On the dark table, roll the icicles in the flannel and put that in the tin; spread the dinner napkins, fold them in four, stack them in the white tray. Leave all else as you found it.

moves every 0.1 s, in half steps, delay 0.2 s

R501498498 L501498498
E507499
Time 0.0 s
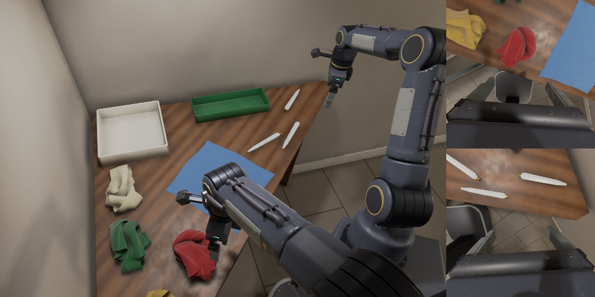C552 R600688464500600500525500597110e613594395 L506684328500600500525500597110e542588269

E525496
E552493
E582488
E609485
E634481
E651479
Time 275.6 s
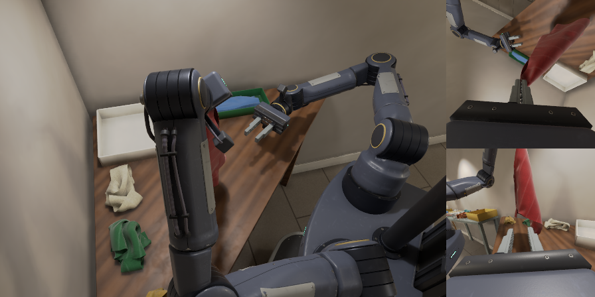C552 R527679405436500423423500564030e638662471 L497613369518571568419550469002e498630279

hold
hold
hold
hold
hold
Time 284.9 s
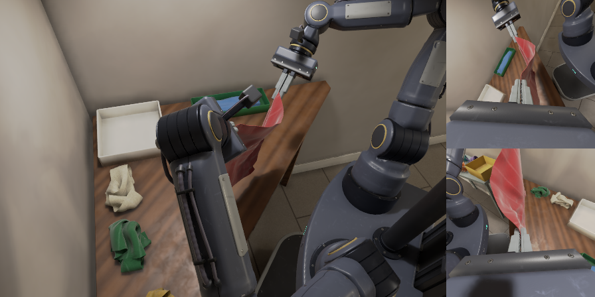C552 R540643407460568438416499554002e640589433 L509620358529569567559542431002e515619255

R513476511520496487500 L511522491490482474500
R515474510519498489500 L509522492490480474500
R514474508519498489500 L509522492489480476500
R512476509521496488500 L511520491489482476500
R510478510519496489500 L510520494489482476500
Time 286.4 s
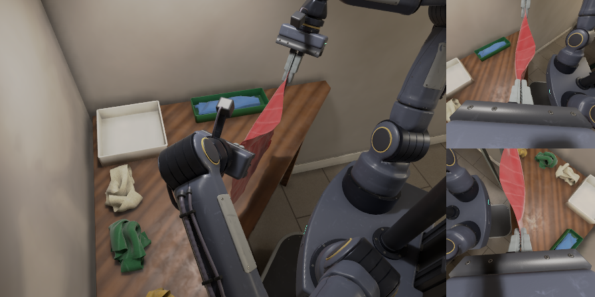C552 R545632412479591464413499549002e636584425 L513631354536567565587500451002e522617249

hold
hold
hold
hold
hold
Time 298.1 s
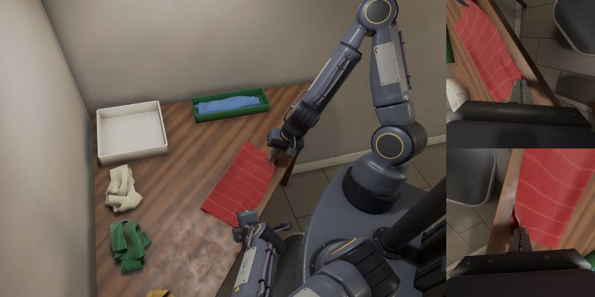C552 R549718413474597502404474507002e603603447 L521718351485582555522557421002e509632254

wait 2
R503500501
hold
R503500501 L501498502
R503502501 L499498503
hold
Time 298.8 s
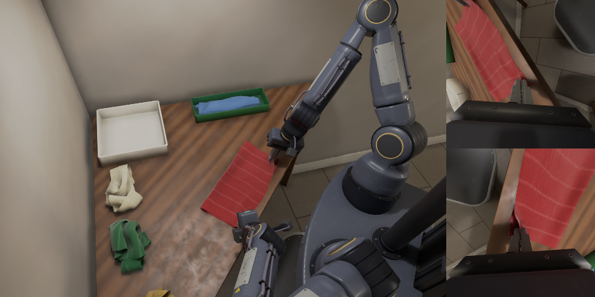C552 R550718413474597502404474507002e603603447 L521718351484582555522558421002e509632253

R501500502 L500500500
hold
hold
hold
R502500499500500500516 L502498499500500500514
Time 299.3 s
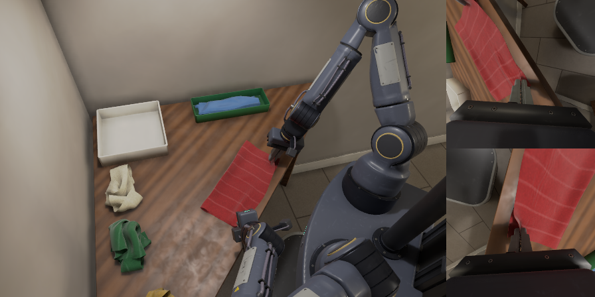C552 R550719414474597502404474507002e603603447 L521718351484582555522558421002e509632254

hold
hold
hold
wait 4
R506498499 L503500496
R512498498 L506496490
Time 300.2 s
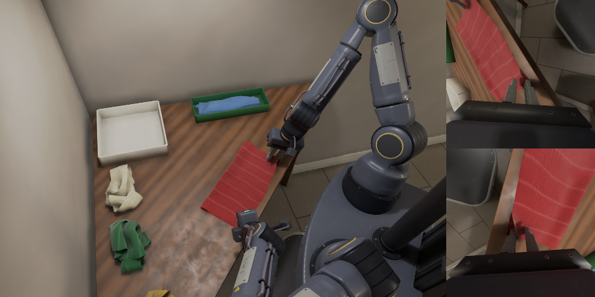C552 R550719414474597502404474507018e603603448 L521718351484582556522558421016e509632254

R518496495 L509494483
R524496493 L509496479
R530498492 L508498477
R531498494 L510496476
R528490493 L511488478
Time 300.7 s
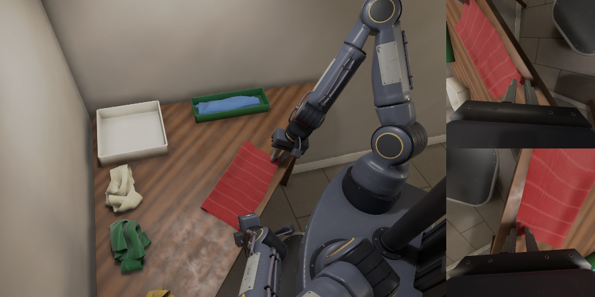C552 R554718412474597502404474507018e605602447 L522717347484582555522558421016e512630250

R524474493 L507474480
R518462495 L509466483
R512464498 L508466489
R508474498 L503476494
L503488496
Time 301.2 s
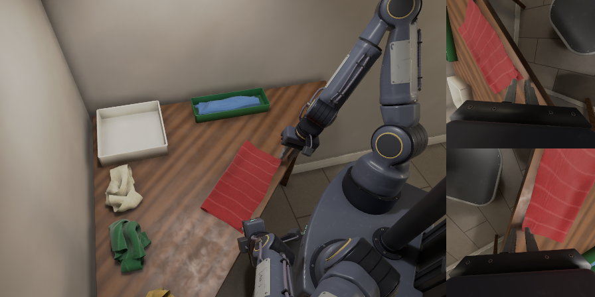C552 R560712411474597502404474507018e612596442 L525712342484582555522558421016e522619247

R502496499
hold
hold
R496500500500498500528 L501498502501494497534
R487498501498494497500 L502498503502488495500
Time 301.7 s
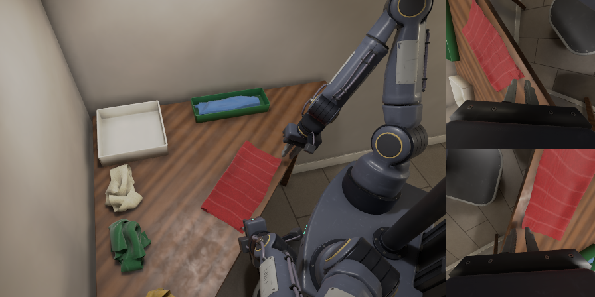C552 R561710411474597502404474507018e615593439 L525709341485582555522558421016e526612249

R476496502498488492500 L504498507502480492500
R470496503498486492500 L505498509503474489500
R467496502497484490500 L503498510502470487500
R467496502497484490500 L505498509502470487500
R465494503497484490500 L505496509504470486500
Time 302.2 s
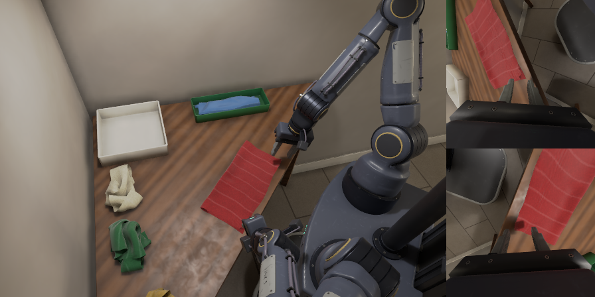C552 R555710411479598498402479499046e613595442 L525709343481582554539557428036e523617247

R467494502497484490500 L505496509504470486500
R466496501495484491500 L506498510502468487500
R467496502495484491500 L504498511502468487500
R465496503497484490500 L503498510504470486500
R466496501497484490500e466534517 L505498509504470486500
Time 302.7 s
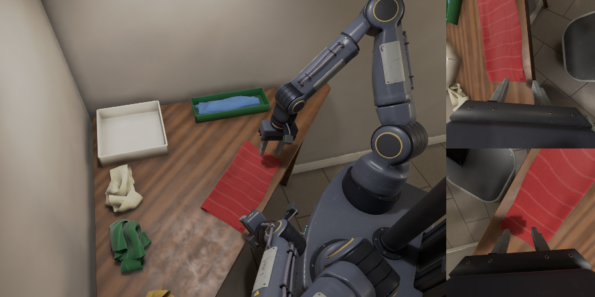C552 R545709412490599492402489484046e606603448 L526709346477583550566551445050e515626250

R467496498497484490500e465534515 L505498509502470487500
R469498497497484490500 L503496510502470487500
R469500494498484492500 L503496510504468486500
R470500492499482494500 L505498509504468486500
R474500490500480496500 L506498510505470488500e475522533
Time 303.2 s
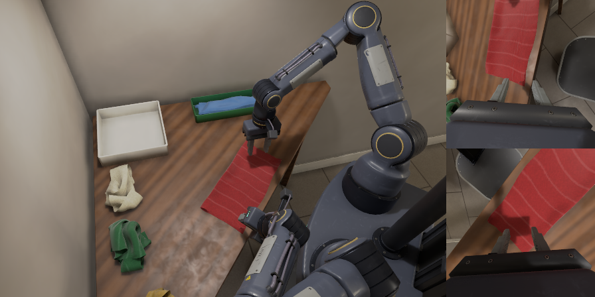C552 R535708412501599488405497469046e596611452 L526708348474585545585543469050e507632256

R478500489500478500500 L504498511503470489500e474520531
R480502488502476503500 L505498509502470487500e479516532
R481504486502478503500 L506498510504470486500
R480502484503478501500 L504498511504470486500
R480504481503476501500 L504498511504468486500
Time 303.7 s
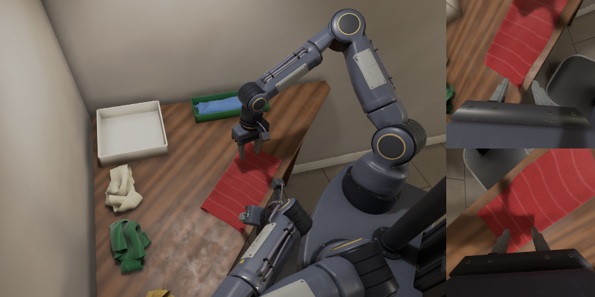C552 R528709409505599489414499449046e586617451 L527708352472587540595531500050e500638267

R480504481502476503500 L505498509502470487500
R482504480502476503500 L505498509502470487500
R481504479502476503500 L504498511504470486500
R481506479501478502500 L503498510504470486500
R481506479503476501500 L503498510504470486500e492516523
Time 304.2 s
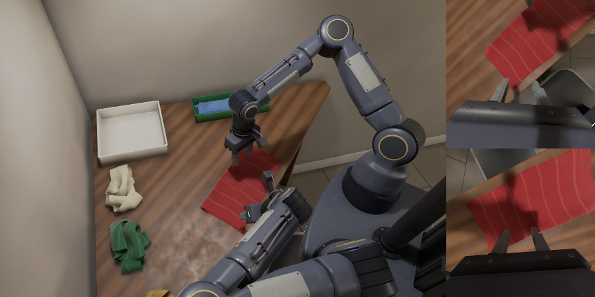C552 R522710403506600492428499430046e578621447 L528708354473590534594518529050e497640275

R482506480503476501500 L506500510502470487500e489516525
R483506482502476503500 L506500510502468487500e490514526
R486508483502478503500 L506498515502470487500e491508525
R488514484501486502500 L509500532500470488500e488508557
R490522487 L513504552499468489500e486508590
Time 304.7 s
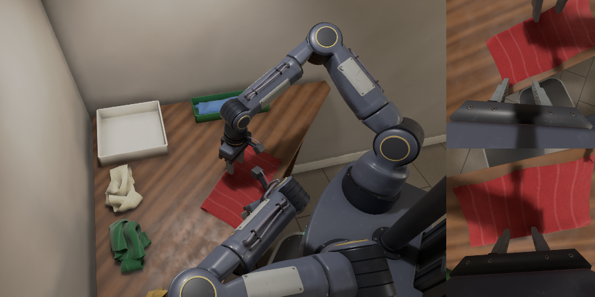C552 R517712399506600496444500417046e573624444 L529708357475592529584506554050e494642280

R492526491 L518508565495468491500e488512610
R498526492 L519508567495470491500
R502522495 L519510570494470490500
R502516499 L517510564495472491500
R502512499 L513508548496478493500e509514561
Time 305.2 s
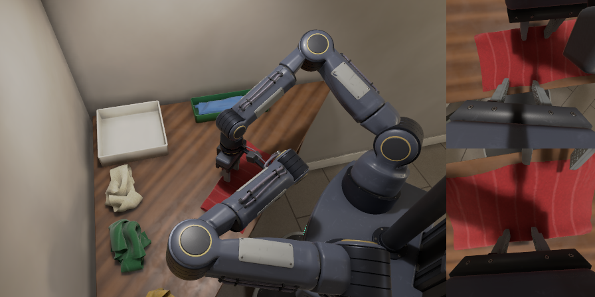C552 R515719396506600496448500415046e567628442 L533710375478596517562501578050e492645309

R502508499 L509504532498486497500e504516537
L504502516499492498500e500508516
hold
hold
hold
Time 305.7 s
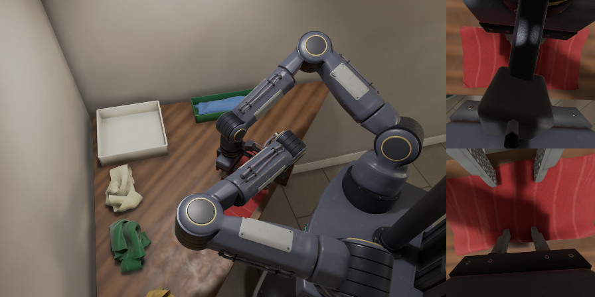C552 R515720395506600496448500415046e567629442 L535711383479597512552501586050e494648319

R502504499500500500497
hold
hold
R503504501500500500497
L502498499
R503504501499500498497
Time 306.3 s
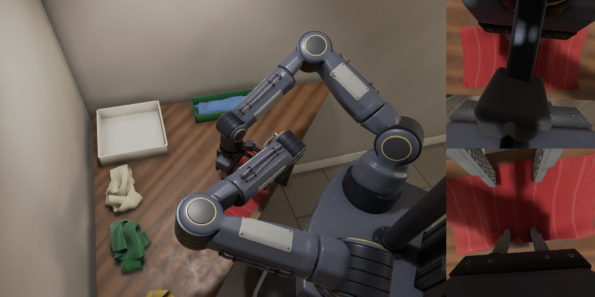C552 R515720395506600496448500415043e567629442 L535711383479597512552501585050e494648319

hold
R503504501500500500497
hold
R503504501500500500497
hold
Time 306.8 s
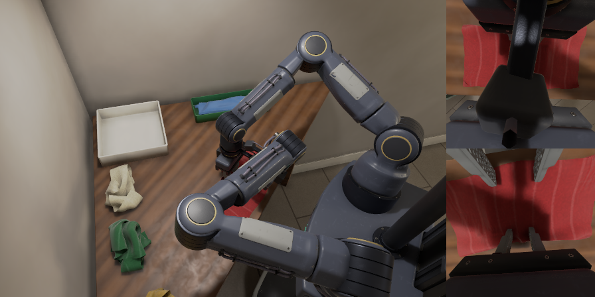C552 R514720395506600496448500415035e567629442 L535711383479597512552501585050e494647319

R502504499500500500497
Re500512504
R503504501500500500497
hold
R502504499499500498497
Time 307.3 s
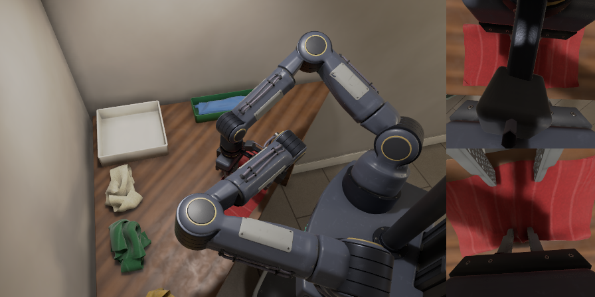C552 R514720395505600497448500415029e567629442 L535711383479597512552501585050e494648319

hold
R502504499500500500497
hold
hold
hold
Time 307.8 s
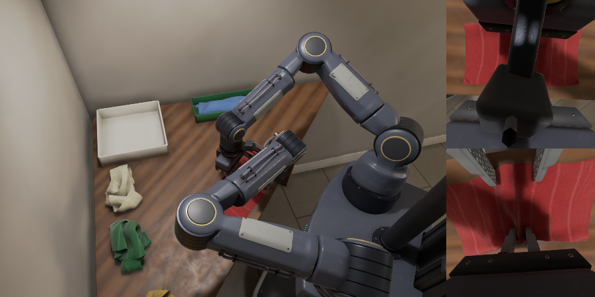C552 R514720395506600496448500415021e567630442 L535711383479597512552501585050e494648319

hold
R503504501500500500496
hold
R503504501500500500496
hold
R502504499499500498496
